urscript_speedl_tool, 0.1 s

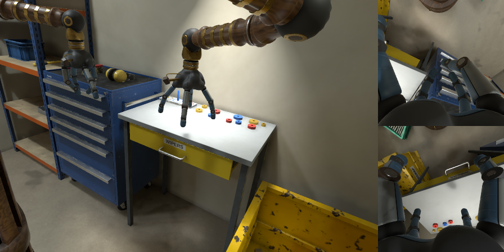R 18 333 876, 0 100 1, 11 -1 99, 195, tips 0 -110 179, 109 0 179, 0 109 179, -109 0 179. L -453 309 976, 0 100 0, -70 0 -71, 20, tips 0 14 179, 140 0 161, 0 -26 179, -45 0 179. Base. Camera 1342, 3 41 91, 100 -8 0

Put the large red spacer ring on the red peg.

speedl(in_tool([0.000, 0.000, 0.000, 0.00, 0.00, 0.00]), a=5) # right
rq_move(0) # right
set_thumb([0.000, 0.000, 0.000]) # right
set_index([0.000, 0.000, 0.000]) # right
set_middle([0.000, 0.000, 0.000]) # right
set_ring([0.000, 0.000, 0.000]) # right
speedl(in_tool([0.000, 0.000, 0.000, 0.00, 0.00, 0.00]), a=5) # left
rq_move(229) # left
set_thumb([0.000, 0.000, 0.000]) # left
set_index([0.000, 0.000, 0.000]) # left
set_middle([0.000, 0.000, 0.000]) # left
set_ring([0.000, 0.000, 0.000]) # left
set_base([0.168, 0.046, 0.17])
